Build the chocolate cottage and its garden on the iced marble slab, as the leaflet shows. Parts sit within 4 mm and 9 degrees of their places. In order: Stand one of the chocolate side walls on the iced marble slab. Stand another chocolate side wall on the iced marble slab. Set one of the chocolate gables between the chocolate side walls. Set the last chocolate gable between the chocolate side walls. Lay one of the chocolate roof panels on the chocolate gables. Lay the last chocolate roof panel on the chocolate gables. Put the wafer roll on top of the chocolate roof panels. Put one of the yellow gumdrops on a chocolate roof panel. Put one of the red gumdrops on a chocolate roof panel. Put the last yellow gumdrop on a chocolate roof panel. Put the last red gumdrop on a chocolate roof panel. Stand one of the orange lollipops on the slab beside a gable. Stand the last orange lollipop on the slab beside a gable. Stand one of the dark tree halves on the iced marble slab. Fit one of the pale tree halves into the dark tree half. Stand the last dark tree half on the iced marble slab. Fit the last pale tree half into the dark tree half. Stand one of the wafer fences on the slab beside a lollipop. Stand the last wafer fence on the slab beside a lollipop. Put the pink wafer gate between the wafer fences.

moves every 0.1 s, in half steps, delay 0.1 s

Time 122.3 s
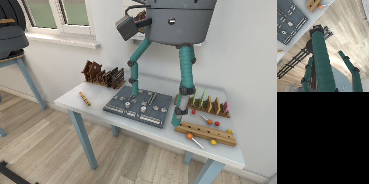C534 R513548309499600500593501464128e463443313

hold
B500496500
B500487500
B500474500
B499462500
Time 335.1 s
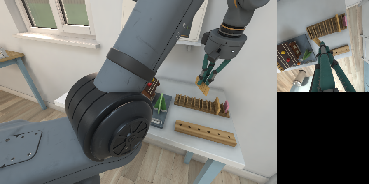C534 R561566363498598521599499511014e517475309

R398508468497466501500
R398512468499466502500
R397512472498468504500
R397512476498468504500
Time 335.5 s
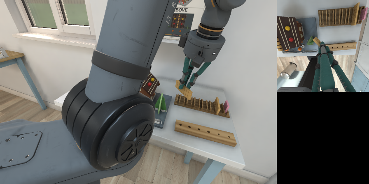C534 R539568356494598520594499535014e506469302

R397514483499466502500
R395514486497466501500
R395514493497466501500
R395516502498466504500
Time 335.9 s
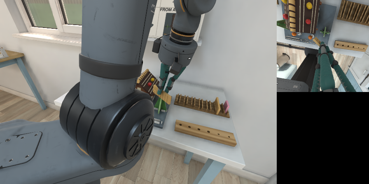C534 R519570352490598517584499555014e498466298

R396516510498466504500
R400516521499468502500
R404520531499468502500
R406526538499466502500
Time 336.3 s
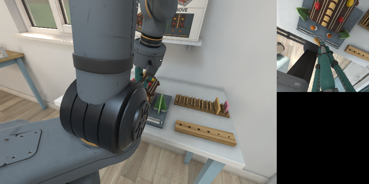C534 R493574355485598513565500576014e489465303

R411534541501468503500
R422548537502468501500
R436560529502470501500
R460558518502480501500
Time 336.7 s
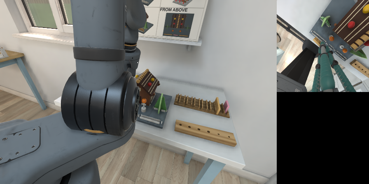C534 R477582362482598508546501589014e486467314

R484548508502492501500
R497530503
R502516501502500501500
R502508501
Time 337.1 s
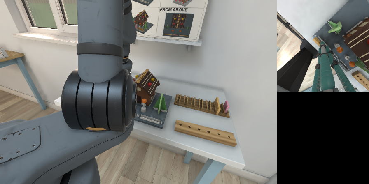C534 R471592364481598507538501593014e484471325

R500506500
hold
hold
hold
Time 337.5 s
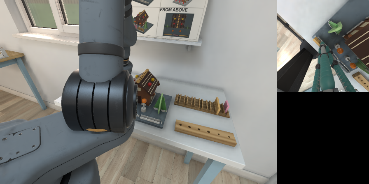C534 R471594364481598507537500593014e485472326

R500504500
R500506500497500501500
R500508500
R502508501
R500510500
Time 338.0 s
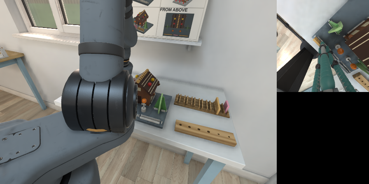C534 R471595364480598506537502593014e485473328

R500512500
R500512500
R500508500
hold
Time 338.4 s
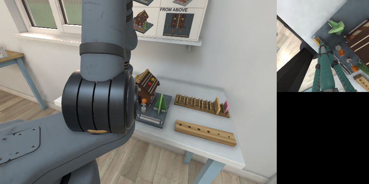C534 R471597364480598506537502593014e485474330

hold
hold
R500504500500500500514
R500504500500500500510
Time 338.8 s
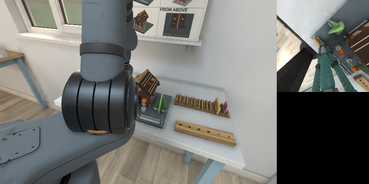C534 R471597364480598506537502593014e485474330

hold
hold
hold
hold
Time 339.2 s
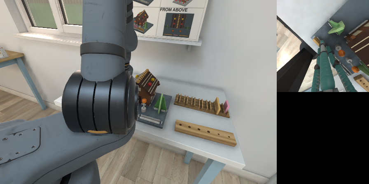C534 R471598364480598506537502593024e485474330

R503486499
R505470498
R508456497500504500505
R515446495500512500500
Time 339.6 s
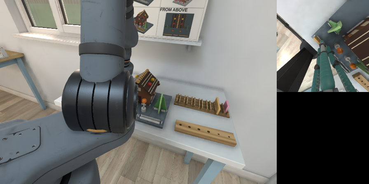C534 R472592364480598507539501592024e485471325

R536436487500522500500
R557436474498530499500
R578452463498536499500
R593474459500538500497
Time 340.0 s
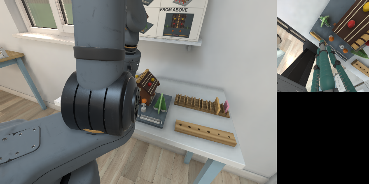C534 R484579359483598511557501582029e488466309

R601492462500538500507
R603500465498536499500
R604502474499536497500
R607502484499536497500
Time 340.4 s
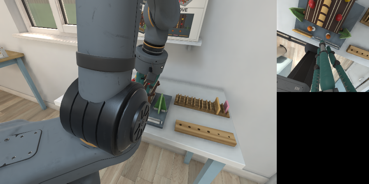C534 R503578352485598515575502566026e494466302

R610500492499538497500
R609502498499536497500
R610502503501536498500
R608502506501538498500
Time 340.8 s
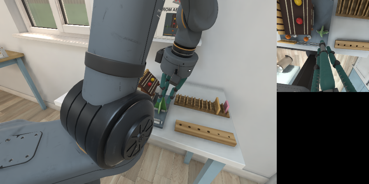C534 R527578351490598518591502542026e503468302

R606500510501538498500
R607500513499536497500
R609502515499536497500
R608504517502536496500
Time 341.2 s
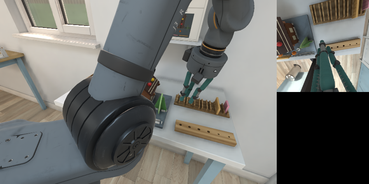C534 R554578354495598519599502512026e518475307

R608506517502538496500
R608510517502538496500
R607516519502536496500
R603524519502536496500
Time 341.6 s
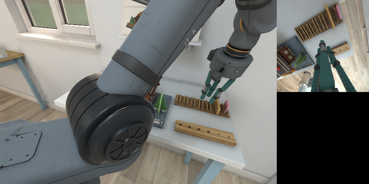C534 R574580357501598520599502487026e527482311

R592538519502536496500
R577548519501532498500
R549544518502518496500
R522534514
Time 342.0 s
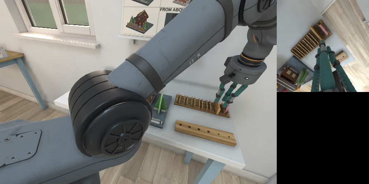C534 R593589360505598519593502463026e539497317

R506518507
R501506503501500498500
hold
hold
